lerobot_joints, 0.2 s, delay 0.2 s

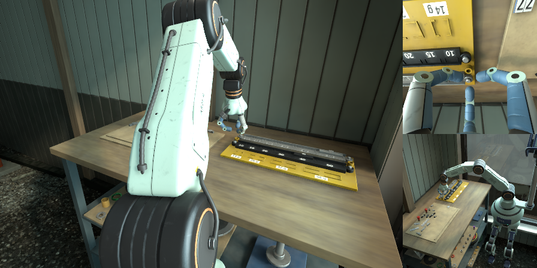R joints 79 38 76 8 53 -48, 91 -631 66, -4 -20 -98, 83 -56 9, 27, tips 0 -22 133, 18 11 133, -19 11 133. Torso joints 166. Base. Camera -182 171 414, 43 -81 -40, -88 -47 0
{"j1.pos": 79.4, "j2.pos": 37.9, "j3.pos": 76.3, "j4.pos": 8.2, "j5.pos": 52.8, "j6.pos": -48.1, "grip.pos": 19, "thumb_x.pos": 0.0, "thumb_y.pos": -21.6, "thumb_z.pos": 132.5, "index_x.pos": 18.3, "index_y.pos": 10.5, "index_z.pos": 132.5, "middle_x.pos": -18.6, "middle_y.pos": 10.7, "middle_z.pos": 132.6, "t1.pos": 165.6, "forward.pos": 0.0, "left.pos": 0.0, "turn_left.pos": 0.0}

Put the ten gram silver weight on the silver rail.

{"j1.pos": 68.5, "j2.pos": 40.2, "j3.pos": 69.5, "j4.pos": 1.5, "j5.pos": 51.3, "j6.pos": -31.0, "grip.pos": 19, "thumb_x.pos": 0.0, "thumb_y.pos": -20.8, "thumb_z.pos": 132.9, "index_x.pos": 18.5, "index_y.pos": 10.5, "index_z.pos": 132.4, "middle_x.pos": -18.8, "middle_y.pos": 10.7, "middle_z.pos": 132.6, "t1.pos": 165.6, "forward.pos": 0.0, "left.pos": 0.0, "turn_left.pos": 0.0}
